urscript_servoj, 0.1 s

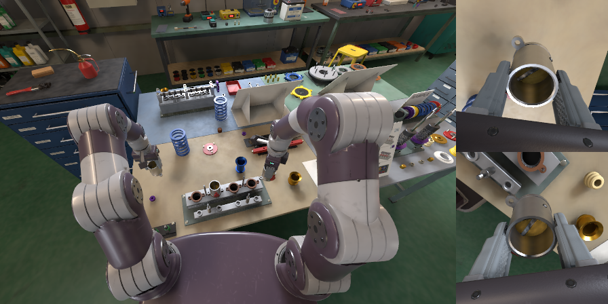R joints -3 11 26 106 -1 37 117, 401 -172 996, -2 -1 -100, 92 -39 -1, 50. L joints 21 38 22 84 0 36 -15, 473 351 914, 1 1 -100, -11 99 1, 50. Torso joints 736. Base. Head 0 52. Camera 18 1 1605, 61 0 -79, 0 -100 0
servoj([-0.0544, 0.1979, 0.4602, 1.8576, -0.0151, 0.6412, 2.0335]) # right
rq_move(118) # right
servoj([0.3725, 0.6572, 0.3788, 1.4705, -0.0062, 0.6241, -0.2604]) # left
rq_move(118) # left
set_torso([0.736])
set_base([0.000, 0.000, 0.0000])
set_head([-0.0011, 0.9082])

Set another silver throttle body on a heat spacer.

servoj([-0.1394, 0.2916, 0.4466, 1.7598, 0.0017, 0.6498, 2.2035]) # right
rq_move(145) # right
servoj([0.3722, 0.4462, 0.4441, 1.6937, -0.0057, 0.5583, -0.2602]) # left
rq_move(145) # left
set_base([0.000, 0.000, 0.0001])
set_head([0.0013, 0.9077])
